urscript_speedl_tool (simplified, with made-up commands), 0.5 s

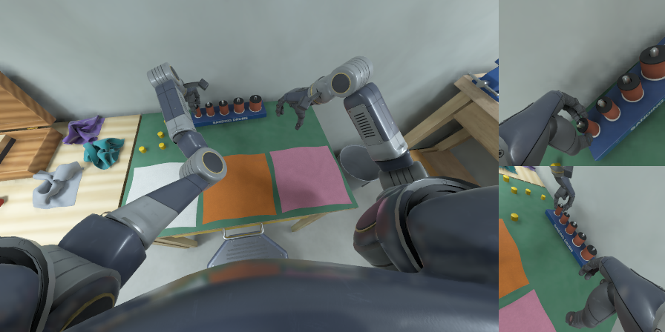R 140 432 431, 0 100 0, -61 0 79, 70, tips 15 4 125, 24 89 125, 6 89 125, -10 40 66, -22 39 59. L -232 505 568, 0 100 0, 1 0 -100, 24, tips 15 -26 124, 24 -65 125, 6 -63 126, -10 -43 56, -22 -42 51. Base. Head -8 61. Camera 1395, 0 87 49, 100 0 0

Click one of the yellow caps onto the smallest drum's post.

right: speedl(in_tool([0.000, 0.000, 0.000, 0.00, 0.00, 0.00]), a=5)
right: rq_move(69)
right: set_thumb([0.000, 0.000, 0.000])
right: set_index([0.000, 0.000, 0.000])
right: set_middle([0.000, 0.000, 0.000])
right: set_ring([0.000, 0.000, 0.000])
right: set_little([0.000, 0.000, 0.000])
left: speedl(in_tool([0.000, 0.000, 0.000, 0.00, 0.00, 0.00]), a=5)
left: rq_move(142)
left: set_thumb([0.000, 0.012, 0.000])
left: set_index([0.000, -0.016, 0.000])
left: set_middle([0.000, -0.022, -0.002])
left: set_ring([0.001, 0.005, 0.014])
left: set_little([0.001, 0.005, 0.014])
set_base([0.000, 0.000, 0.000])
set_head([0.00, 0.00])
